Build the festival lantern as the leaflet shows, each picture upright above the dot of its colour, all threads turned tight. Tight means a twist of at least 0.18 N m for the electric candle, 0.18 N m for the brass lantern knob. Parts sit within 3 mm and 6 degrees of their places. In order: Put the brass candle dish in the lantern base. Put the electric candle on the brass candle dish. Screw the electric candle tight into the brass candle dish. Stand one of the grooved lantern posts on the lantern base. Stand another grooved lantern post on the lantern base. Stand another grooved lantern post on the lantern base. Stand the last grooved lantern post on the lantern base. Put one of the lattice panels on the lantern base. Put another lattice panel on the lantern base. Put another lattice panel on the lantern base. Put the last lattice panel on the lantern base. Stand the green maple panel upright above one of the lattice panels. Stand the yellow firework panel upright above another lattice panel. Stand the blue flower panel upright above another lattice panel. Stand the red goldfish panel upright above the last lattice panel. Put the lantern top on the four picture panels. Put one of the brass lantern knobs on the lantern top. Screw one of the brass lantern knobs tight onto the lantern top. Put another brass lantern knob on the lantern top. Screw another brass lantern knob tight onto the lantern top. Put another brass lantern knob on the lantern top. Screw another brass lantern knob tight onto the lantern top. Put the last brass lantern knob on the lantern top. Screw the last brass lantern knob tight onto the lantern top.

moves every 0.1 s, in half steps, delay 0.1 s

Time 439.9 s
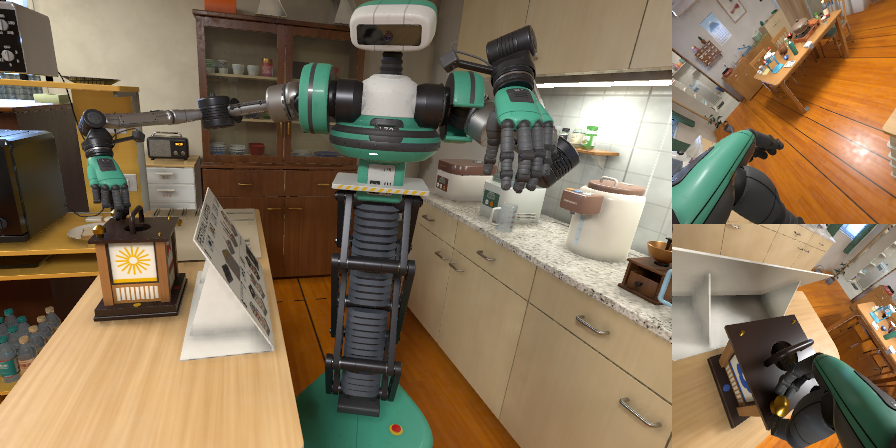C519 R365578474486599509571517431024t515527625i524565625m507565625r490540566l478539560e410519542 L564528394500600499511501599096t515512623i521394624m504394625r487393622l472396602e621530461

Rt501510498i499498499m499497499r500500497l501500497
R500500500500502500500t500505499i500500499m500499499
R500500500500514500500t500505499i500499500m500498499r500500497l500500497
R501500497500532500500t500505499i500498500m500497499r500500497l500500498
R499500498500566500500l500500498
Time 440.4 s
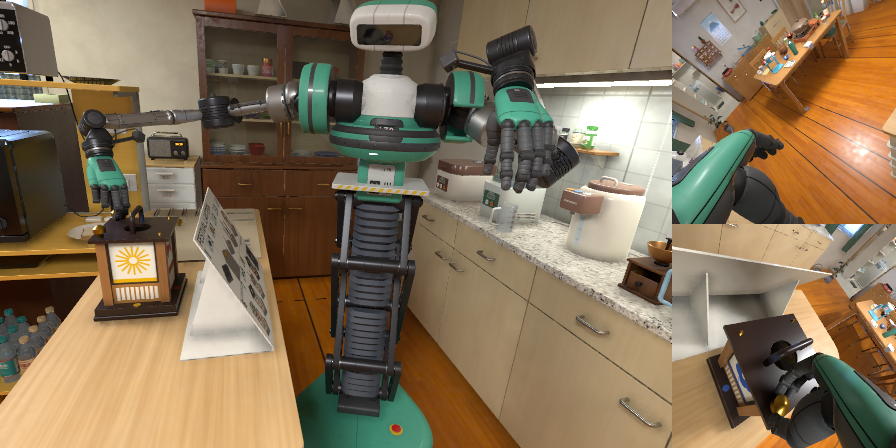C519 R365578474486599510568516429021t515529624i523565625m506565625r490540563l479539557e410519543 L564528394500600499511501599096t515512623i521394624m504394625r487393622l472396602e621530461

R496500498500598500500t501506499i500497499m500496499r500500497l501501498e525542563
R494500499500616500500t502508498l501501498
R494498499500618500500t502509498i499497499m500496499r500501497l500501498
R494498499500618500500t502510498i499496499l500500498
R496500498501618502500l500501498
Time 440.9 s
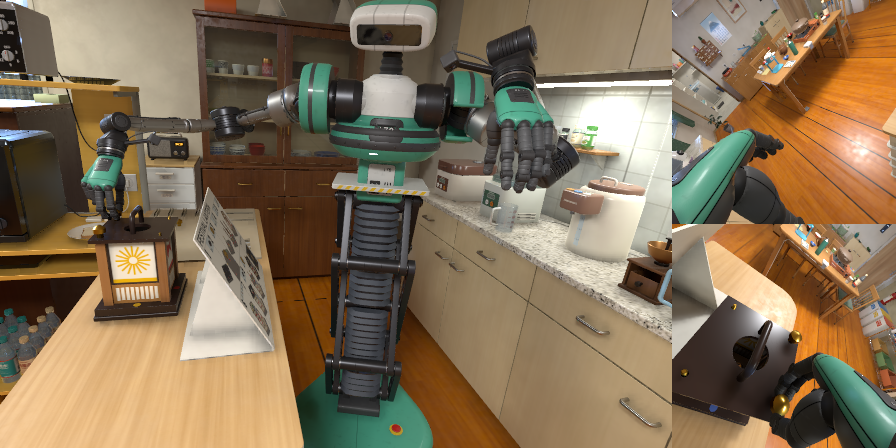C519 R365578474498599516495516401020t515529624i524564625m507564625r490540559l479540553e415528556 L564528394500600499511501599096t515512623i521394624m504394625r487393622l472396602e621530461

R497500499501618502500m499495499r499501499e506498516
R497500502501618502500i499495499l500501499
R497500502500618500500
R497500502500620500500m500495498r500501499e482484466
R498500504501620502500
